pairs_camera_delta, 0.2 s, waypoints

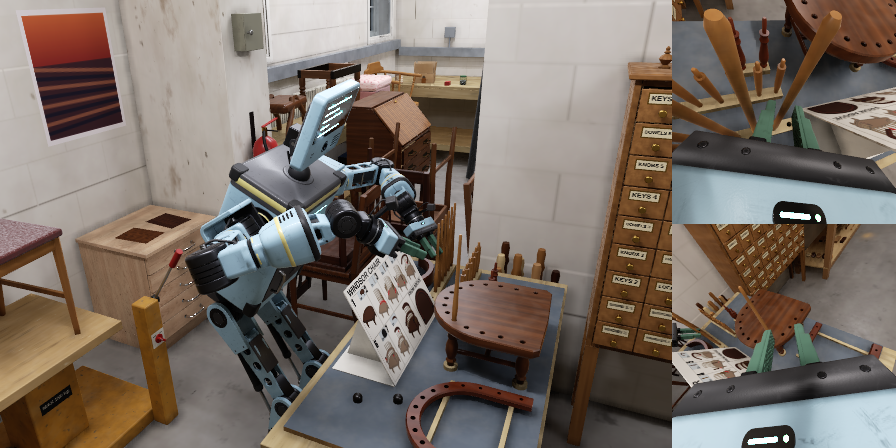R 192 63 1251, 85 36 39, 25 38 -89, 30. L 342 97 1823, 49 82 -30, -78 26 -57, 24. Base. Camera 1755, -2 -92 -39

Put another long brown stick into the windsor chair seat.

R: position x=+0 y=+0 z=+0 | L: position x=+8 y=+13 z=-6 rotation rx=-0.5 ry=-0.4 rz=-0.3 | base forward=+0 left=+0 turn_left=+0.0
